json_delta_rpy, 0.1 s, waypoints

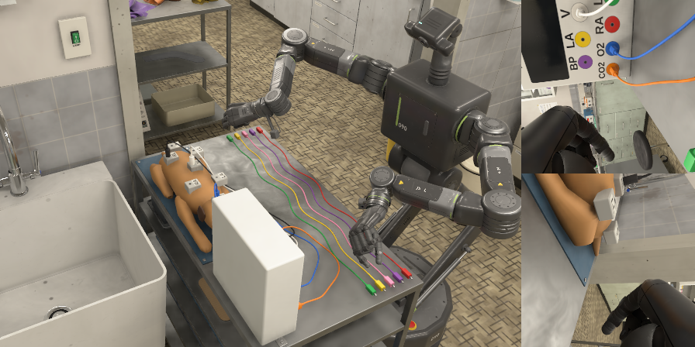R 476 -469 95, -10 -66 -74, 96 -26 11, 10, tips 15 29 124, 15 64 125, 6 44 75, -10 40 66, -22 39 59. L 537 287 110, 21 79 -57, -98 19 -9, 10, tips 15 -29 124, 15 -64 125, 7 -44 74, -10 -40 66, -21 -39 59. Base. Camera 1389 915 1141, -48 -64 -60, -81 58 4

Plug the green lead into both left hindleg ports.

{"right": {"position": {"x": -21.6, "y": -36.2, "z": -21.3}, "rotation": {"roll": -4.1, "pitch": 2.9, "yaw": 2.4}, "thumb": {"thumb_x": 0.1, "thumb_y": -0.1, "thumb_z": 0.0}, "index": {"index_x": -0.2, "index_y": 0.4, "index_z": -0.1}, "middle": {"middle_x": 0.0, "middle_y": -0.1, "middle_z": 0.0}, "ring": {"ring_x": 0.0, "ring_y": 0.0, "ring_z": 0.1}, "little": {"little_x": 0.7, "little_y": 0.1, "little_z": -0.9}}, "left": {"position": {"x": -3.1, "y": 2.5, "z": -22.3}, "rotation": {"roll": 2.4, "pitch": 3.8, "yaw": 3.6}, "thumb": {"thumb_x": 0.2, "thumb_y": 0.2, "thumb_z": 0.0}, "index": {"index_x": -0.1, "index_y": -0.7, "index_z": 0.1}, "middle": {"middle_x": 0.0, "middle_y": 0.1, "middle_z": 0.0}, "ring": {"ring_x": 0.0, "ring_y": 0.0, "ring_z": 0.1}, "little": {"little_x": 0.2, "little_y": 0.0, "little_z": 0.1}}, "base": {"forward": 0.0, "left": 0.2, "turn_left": 0.0}}
